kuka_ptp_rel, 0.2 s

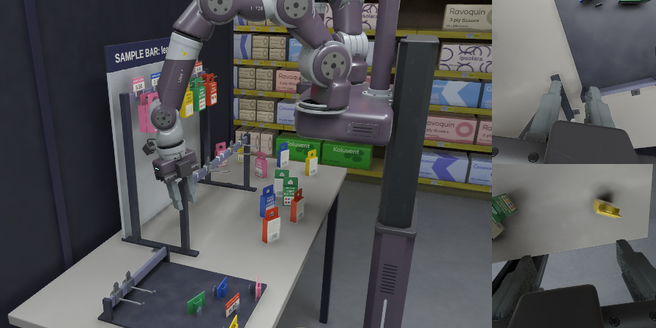R joints 50 12 42 121 1 6 -51, 217 -377 1079, 0 0 -100, -1 -100 0, 94. L joints 33 36 40 84 0 31 117, 348 377 1017, -15 -10 -98, 48 86 -16, 30. Torso joints 922. Base. Camera -136 1253 1480, 32 -88 -35, -94 -35 1

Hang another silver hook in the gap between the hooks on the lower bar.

L: PTP_REL {A1 2.64, A2 3.92, A3 -1.64, A4 -4.09, A5 -0.76, A6 1.77, A7 -14.33}
